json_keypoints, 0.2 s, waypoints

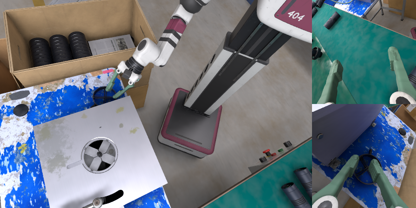R 292 -463 94, 66 -37 -66, -38 -91 13, 24. L 525 312 187, 27 -74 -62, -96 -16 -23, 100. Camera 604 -285 749, -45 -1 -89, -32 93 15
{"right": {"points": [213.0, -418.6, 172.5, 300.4, -442.7, 90.8, 283.5, -483.3, 96.7]}, "left": {"points": [492.4, 400.1, 261.3, 467.3, 302.0, 173.3, 582.5, 321.6, 200.4]}}

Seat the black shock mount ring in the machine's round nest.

{"right": {"points": [236.7, -417.3, 162.3, 314.1, -441.3, 71.0, 291.6, -479.4, 72.7]}, "left": {"points": [492.8, 400.3, 260.9, 467.6, 302.1, 173.0, 582.9, 321.7, 200.0]}}
